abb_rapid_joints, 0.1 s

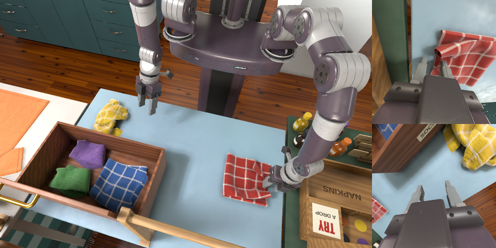R joints 13 3 59 119 0 -21 18, 326 -247 942, 33 -7 -94, -48 -87 -10, 56. L joints 18 61 20 81 23 22 -40, 460 285 823, 0 -15 -99, 0 -99 15, 36. Torso joints 799. Base. Camera 810 39 1657, -53 -14 -84, -27 96 1
T_ROB_R: MoveAbsJ [12.5,3.4,59.0,119.0,0.0,-21.4,17.6], vmax, fine, tool0;
T_ROB_R: g_MoveTo 55.8;
T_ROB_L: MoveAbsJ [18.1,60.5,20.4,80.7,22.7,22.3,-39.5], vmax, fine, tool0;
T_ROB_L: g_MoveTo 35.8;
Set_torso [799.2];
Set_base [0.0,0.0,0.0];

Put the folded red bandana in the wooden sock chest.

T_ROB_L: MoveAbsJ [19.6,61.1,19.7,80.6,17.5,21.1,-36.2], vmax, fine, tool0;
Set_base [0.0,0.1,0.0];
